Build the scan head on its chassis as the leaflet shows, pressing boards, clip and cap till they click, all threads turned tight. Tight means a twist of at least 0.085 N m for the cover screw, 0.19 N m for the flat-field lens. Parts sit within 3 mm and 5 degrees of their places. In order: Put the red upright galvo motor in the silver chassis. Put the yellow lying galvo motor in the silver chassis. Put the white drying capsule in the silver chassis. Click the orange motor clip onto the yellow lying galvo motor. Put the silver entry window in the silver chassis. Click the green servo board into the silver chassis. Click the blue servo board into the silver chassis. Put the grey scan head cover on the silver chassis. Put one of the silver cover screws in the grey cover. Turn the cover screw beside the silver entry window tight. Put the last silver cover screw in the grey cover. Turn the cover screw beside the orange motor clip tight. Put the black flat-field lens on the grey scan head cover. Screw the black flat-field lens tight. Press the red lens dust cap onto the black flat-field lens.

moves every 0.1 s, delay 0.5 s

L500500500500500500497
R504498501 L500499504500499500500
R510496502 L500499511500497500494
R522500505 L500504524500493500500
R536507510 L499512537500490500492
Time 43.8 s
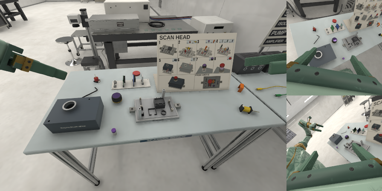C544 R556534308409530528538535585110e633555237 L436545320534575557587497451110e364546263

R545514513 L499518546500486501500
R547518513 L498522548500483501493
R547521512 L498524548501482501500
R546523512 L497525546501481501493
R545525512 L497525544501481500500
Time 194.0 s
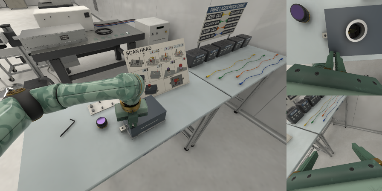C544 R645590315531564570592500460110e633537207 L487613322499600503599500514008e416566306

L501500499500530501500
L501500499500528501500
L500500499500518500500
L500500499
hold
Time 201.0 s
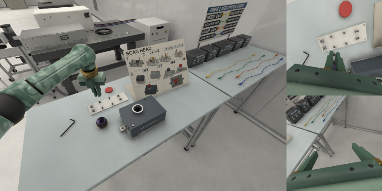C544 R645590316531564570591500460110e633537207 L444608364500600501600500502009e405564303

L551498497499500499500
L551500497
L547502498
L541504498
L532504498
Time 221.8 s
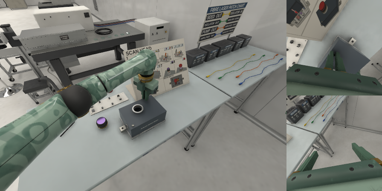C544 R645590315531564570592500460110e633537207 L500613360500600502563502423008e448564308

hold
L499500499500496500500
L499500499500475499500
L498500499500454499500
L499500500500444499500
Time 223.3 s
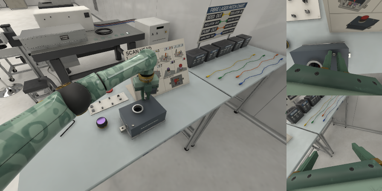C544 R645590315531564570592500460110e633537207 L500613361500600502589500545017e448562309

L500499499500442499500e498492502
L499499500500442499500
L499499500500442499500
L500500499500442499500
L500499499500442499500
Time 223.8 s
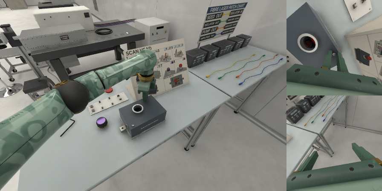C544 R645590315531564570592500460110e633537207 L500613360500600502501498600017e447560310

L500499499501442499500
L500499500501442498500
L500500500500442498500
L499500499500441499500
L500500499500441499500e499491501
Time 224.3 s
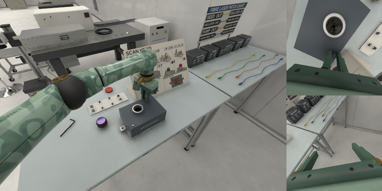C544 R645590315531564570592500460110e633537207 L500613360499600502412499547017e446557311

L500499500500446499500
L499499500500466499500
L500499499500488499483
hold
L500499500
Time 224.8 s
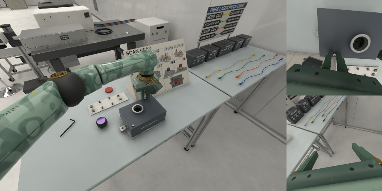C544 R645590315531564570592500460110e633537207 L500613360499600502418501443017e446554311

hold
hold
hold
L500499500500524501500
L500499500500548501500
L500499500500558501500
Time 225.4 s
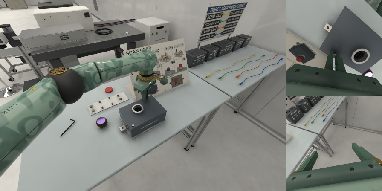C544 R645590315531564570592500460110e633537207 L500613360500600501438501421008e446552311

L500499500500559501500
L500499500500559501500
L501499500500558501500
L501499500500558501500
L501499500500559501500
L501499500500559501500e502502499
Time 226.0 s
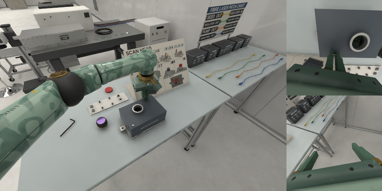C544 R645590315531564570592500460110e633537207 L500613360500600502401500488008e446555311

L501499500500559501500
L501499500500559501500
L502498500500559501500
L502498500500559501500
L502498500500558501500
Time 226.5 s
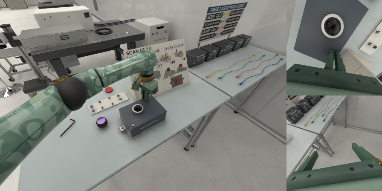C544 R645590315531564570592500460110e633537207 L500613360500600502443499582008e446558310

L502498500500558501500
L502498500500559500500
L501498500500559500500
L501498499500559501500
L501498499500558501500
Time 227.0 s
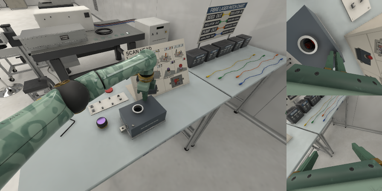C544 R645590316531564570592500460110e633537207 L500614361499600501547499588008e448561310

L501498499500558501500
L501498499500558501500
L501498499499559501500e501499500
L501498499499559501500
L501498499500554501500
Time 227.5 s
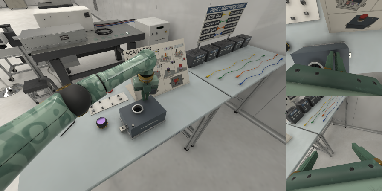C544 R645590316531564570592500460110e633537207 L500614361499600502600501499008e448564309

L501498500500534500500
L500498500500512500510
hold
hold
L499500500500500500500
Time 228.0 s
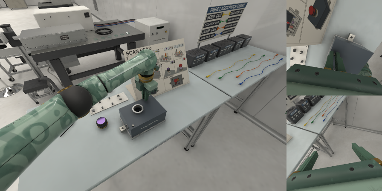C544 R645590315531564570592500460110e633537207 L500614360500600502547502412008e449564308

L499500499500496500500
L500500499500476499500
L500500499500454499500
L500500500500444499500
L499500500500442499500
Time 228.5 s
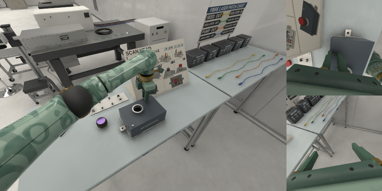C544 R645590315531564570592500460110e633537207 L500613361500600502537502407018e449564308

L499499500501441499500
L500499500501441499500
L500500499500442499500e498494502
L500500499500442499500
L500499500500442499500
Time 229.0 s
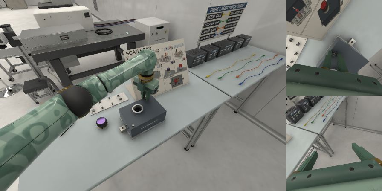C544 R645590316531564570592500460110e633537207 L500613361500600501592501460018e448564309

L500499499500442499500
L499499499500441499500
L499500500501441499500
L500500500501442499500
L500499499500442498500
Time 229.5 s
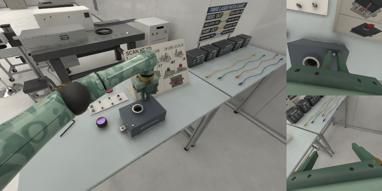C544 R645590315531564570592500460110e633537207 L500613361500600502578499563018e448561309

L499499499500442498500
L499499500500442499500e499492502
L500500500500442499500
L501500499500442499500
L500499499500442499500
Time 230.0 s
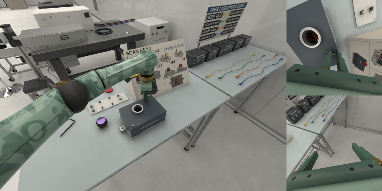C544 R645590315531564570592500460110e633537207 L500613360500600502480498598018e447560310

L499499499500442498500
L499500500501441499500
L500500500501441499500
L500499499500442499500
L500499499500446498500
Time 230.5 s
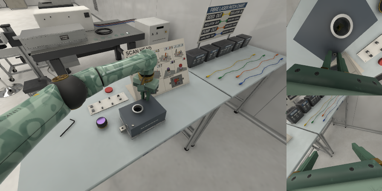C544 R645590315531564570592500460110e633537207 L500613360499600502404499527018e447556311

L500499500500466499500
L499500500500488500482
hold
hold
hold
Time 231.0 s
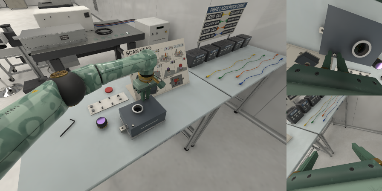C544 R645590315531564570592500460110e633537207 L500613360500600502430501429018e446554311

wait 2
L500499500500524500500e499499500
L500499500500548500500
L501499500500557501500
L501499500500558501500
L501499500500559501500
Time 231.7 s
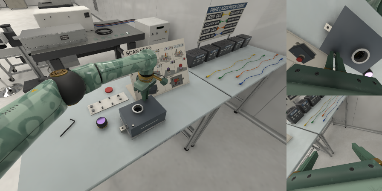C544 R645590315531564570592500460110e633537207 L500613361499600502438501422008e446554311

L501499500500559501500
L501499500500558501500
L501499500500558501500
L502499500500558501500
L502499500500558501500
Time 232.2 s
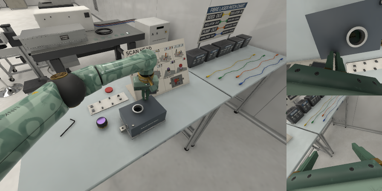C544 R645590315531564570592500460110e633537207 L500613360500600502401500510008e446556311

L502499500500559501500e502501499
L502499500500559501500
L502499499500558501500
L502499499500558501500
L502499499500558500500
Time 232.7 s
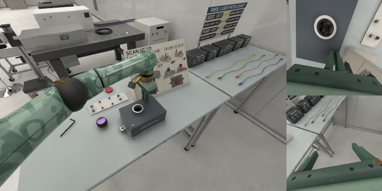C544 R645590315531564570592500460110e633537207 L500613360500600501463498593008e447560310

L502498499500558500500
L502498499500559501500
L502498499499559501500
L502498499499558501500
L501498499500558501500
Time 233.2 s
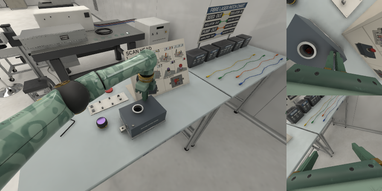C544 R645590315531564570592500460110e633537207 L500614361499600502565499576008e447561309

L501498499500559501500
L501498499500559501500
L501498499500558501500
L501498499499554501500
L501498499499534500500
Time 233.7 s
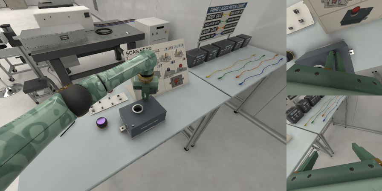C544 R645590315531564570592500460110e633537207 L500614360499600502597501478008e448564309

L501498499500513500510
hold
hold
hold
L499500500500496500500
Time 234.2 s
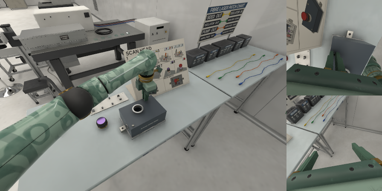C544 R645590315531564570592500460110e633537207 L500614360499600502539502408008e449565308

L499500500500478499500e498496502
L499500500500458499500
L499500500500449499500
L500500499500448499500
L500500500501448499500
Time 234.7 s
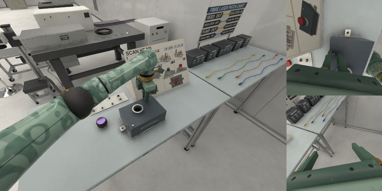C544 R645590315531564570592500460110e633537207 L500613360499600502539502408018e449565308

L500499500501447499500
L500499499500447499500
L500499499500448499500
L500500500500448499500
L500500500500448499500e498495501
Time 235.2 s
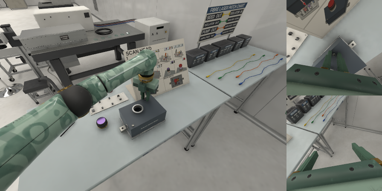C544 R645590316531564570592500460110e633537207 L500614361500600502596501471018e448564309

L500500499500448499500
L499499499501447499500
L499499500501447499500
L500500500500448499500
L500500499500448499500
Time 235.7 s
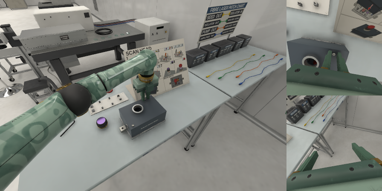C544 R645590316531564570592500460110e633537207 L500614361500600502577499564018e448562309

L500499499500451499500
L499499500500469499500
L500499500500489499482
hold
hold
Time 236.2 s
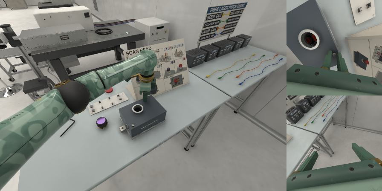C544 R645590315531564570592500460110e633537207 L500614360499600502490498599018e447560310

hold
hold
hold
L500500499500522501500
L500500499500544501500e500500500
